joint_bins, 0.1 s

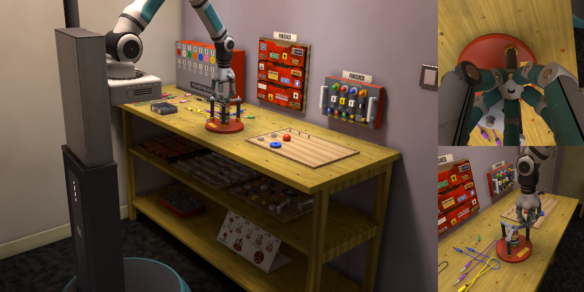R joints -10 36 107 -1 38 -102, 568 92 159, 0 -1 -100, -39 92 -1, 22, tips 0 -19 146, 17 -7 146, 12 15 146, -11 16 147, -17 -5 146. Torso joints 837. Base. Camera -574 -1649 704, 51 79 -35, 84 -54 1

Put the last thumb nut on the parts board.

128 128 128 128 128 88 12 128 128 128 128 129 128 128 128 128 128 128 128 129 127 128 128 128 128 128
